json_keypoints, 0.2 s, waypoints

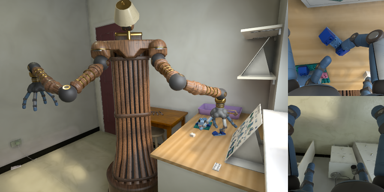R 230 -701 286, 0 0 -100, 98 17 0, 195, tips 0 -110 179, 109 0 179, 0 109 179, -109 0 179. L 369 655 46, 0 0 -100, 100 2 0, 41, tips 0 30 163, 141 0 162, 0 -30 163, -145 0 159. Base. Camera 1487 -11 566, -98 8 -20, 9 100 -4
{"right": {"points": [229.9, -700.8, 406.2, 123.8, -719.6, 286.3, 335.9, -682.2, 286.2], "thumb": [0.0, -109.6, 178.9], "index": [109.4, 0.0, 179.0], "middle": [0.0, 109.4, 179.0], "ring": [-109.4, 0.0, 179.0]}, "left": {"points": [368.7, 655.1, 165.8, 398.9, 655.6, 45.8, 338.2, 654.6, 45.9], "thumb": [0.0, 30.2, 162.9], "index": [140.7, 0.0, 162.2], "middle": [0.0, -30.1, 162.8], "ring": [-144.6, 0.0, 158.9]}, "base": [0.0, 0.0, 0.000]}

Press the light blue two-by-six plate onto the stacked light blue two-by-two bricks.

{"right": {"points": [229.9, -700.8, 406.3, 123.8, -719.4, 286.4, 335.9, -682.0, 286.3]}, "left": {"points": [369.3, 655.1, 164.6, 399.4, 655.6, 44.6, 338.9, 654.7, 44.7], "thumb": [0.0, 30.8, 162.4], "index": [145.7, 0.0, 157.5], "middle": [0.0, -30.4, 162.4], "ring": [-146.9, 0.0, 157.0]}, "base": [0.1, -0.1, 0.000]}
